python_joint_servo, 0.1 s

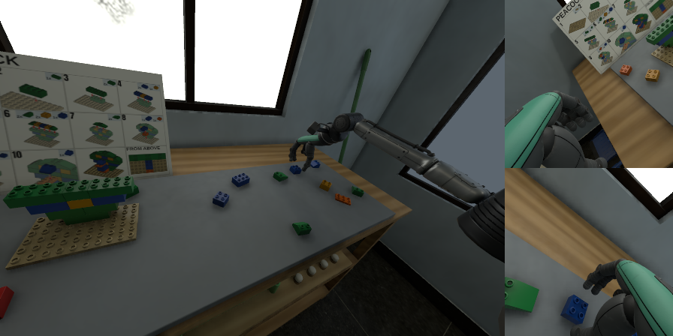R joints 127 77 -97 81 87 -60 7, 646 -496 60, 0 -1 -100, 100 -4 0, 54, tips 15 12 124, 24 81 125, 6 81 125, -10 40 66, -21 39 60. L joints 144 104 -73 121 100 -98 14, 400 419 217, -1 0 -100, -100 9 1, 53, tips 15 -13 125, 21 -81 125, 4 -81 126, -12 -82 122, -27 -84 109. Torso joints 70. Base. Head -28 12. Camera 259 -44 342, 71 -47 -52, -44 -88 18
right.servo_j([2.210, 1.336, -1.698, 1.408, 1.521, -1.045, 0.128])
right.gripper.move(0.054)
right.move_thumb(0.015, 0.012, 0.124)
right.move_index(0.024, 0.081, 0.125)
right.move_middle(0.006, 0.081, 0.125)
right.move_ring(-0.010, 0.040, 0.066)
right.move_little(-0.021, 0.039, 0.060)
left.servo_j([2.511, 1.822, -1.282, 2.111, 1.743, -1.711, 0.240])
left.gripper.move(0.053)
left.move_thumb(0.015, -0.013, 0.125)
left.move_index(0.021, -0.081, 0.125)
left.move_middle(0.004, -0.081, 0.126)
left.move_ring(-0.012, -0.082, 0.122)
left.move_little(-0.027, -0.084, 0.109)
torso.move(0.070)
base.move(0.000, 0.000, 0.000)
head.move(-0.497, 0.206)

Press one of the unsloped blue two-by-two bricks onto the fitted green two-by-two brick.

right.servo_j([2.182, 1.342, -1.702, 1.421, 1.520, -1.012, 0.127])
right.move_ring(-0.010, 0.040, 0.065)
left.move_index(0.021, -0.082, 0.126)
